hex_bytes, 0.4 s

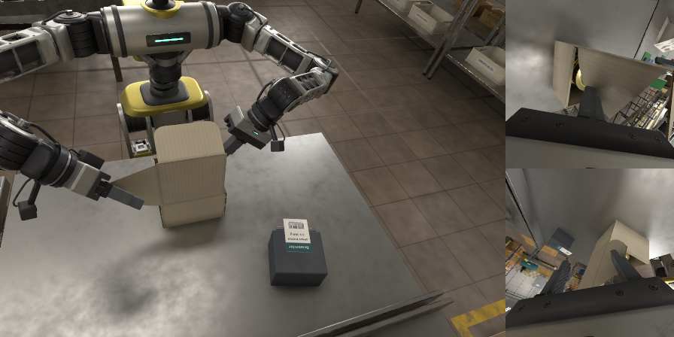R -187 528 368, 63 76 15, -69 46 56, 75. L -9 568 541, -61 77 -19, -73 -64 -23, 0. Base. Camera 745, 9 75 66, 99 -12 0

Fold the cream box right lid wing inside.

6F99018E478B7BB85D2EA7FB7FF807800800800FFF800800800
